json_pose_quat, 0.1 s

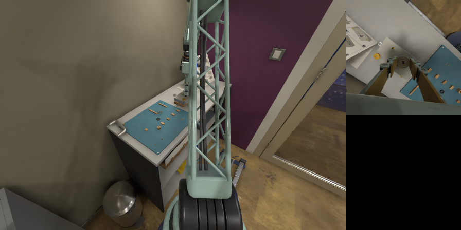R 507 -681 102, -1 0 -100, -49 87 0, 47. Head -53 39. Camera 31 141 618, 46 -62 -63, -80 -60 0
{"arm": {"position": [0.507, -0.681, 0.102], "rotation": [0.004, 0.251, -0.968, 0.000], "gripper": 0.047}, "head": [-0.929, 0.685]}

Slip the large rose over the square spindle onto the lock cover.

{"arm": {"position": [0.507, -0.681, 0.097], "rotation": [0.004, 0.251, -0.968, 0.001], "gripper": 0.037}, "head": [-0.928, 0.683]}
